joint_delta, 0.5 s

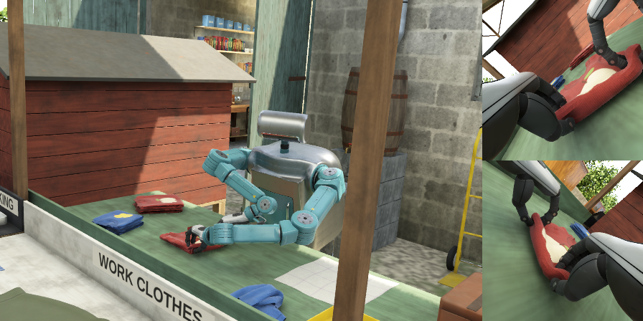R joints 114 -17 -113 94 77 -114 157, 458 10 22, 19 -22 -96, 62 -73 29, 15, tips 16 35 122, 21 63 124, 4 67 124. L joints 82 22 -69 61 129 -62 -78, 596 4 24, -4 -49 -87, 7 87 -49, 16, tips 16 -35 122, 21 -64 124, 4 -67 124. Torso joints 168. Base. Camera 1670 1322 718, -68 -70 -20, -72 69 6

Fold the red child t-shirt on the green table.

R496498497499498501502493t500505499i500495500m500495500 L496501502497500498495492t500495500i500505500m500505500 B500500500
